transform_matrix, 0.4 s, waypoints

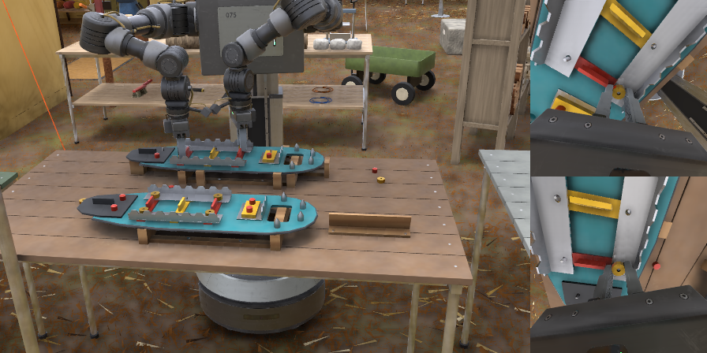R 459 -216 76, 0 0 -100, 97 24 0, 21. L 392 -34 76, 0 0 -100, -97 -24 0, 21. Base. Camera 2114 61 734, -91 -1 -41, 0 100 -3
right matrix: -0.243 0.970 0.002 0.459 0.970 0.243 -0.003 -0.216 -0.004 0.001 -1.000 0.076; gripper: 0.021
left matrix: 0.240 -0.971 -0.001 0.392 -0.971 -0.240 0.003 -0.034 -0.003 0.000 -1.000 0.076; gripper: 0.021
base: 0.000 0.000 0.000

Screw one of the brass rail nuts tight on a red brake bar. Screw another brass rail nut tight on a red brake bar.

right matrix: 0.698 0.716 -0.002 0.460 0.716 -0.698 -0.004 -0.216 -0.005 0.002 -1.000 0.074; gripper: 0.000
left matrix: -0.692 -0.722 0.003 0.393 -0.722 0.692 0.001 -0.035 -0.003 -0.001 -1.000 0.074; gripper: 0.000
